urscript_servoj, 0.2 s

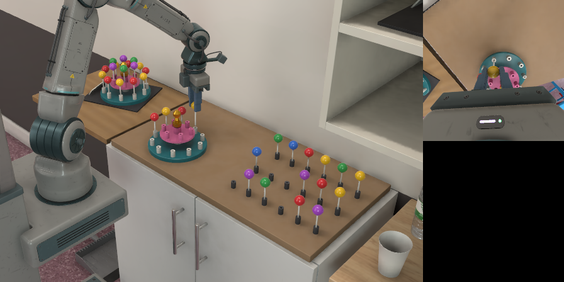R joints -22 22 -33 110 17 51 -1, 518 -34 138, 2 2 -100, -33 -95 -2, 25. Torso joints 459. Base. Camera -565 -1136 976, 61 58 -53, 69 -72 1
servoj([-0.3835, 0.3904, -0.5746, 1.9226, 0.2979, 0.8943, -0.0105])
rq_move(196)
set_torso([0.459])
set_base([0.000, 0.000, 0.0000])

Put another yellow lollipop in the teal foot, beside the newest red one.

servoj([-0.3753, 0.4070, -0.5654, 1.9391, 0.3101, 0.8598, -0.0215])
rq_move(206)
set_base([0.000, 0.000, 0.0001])
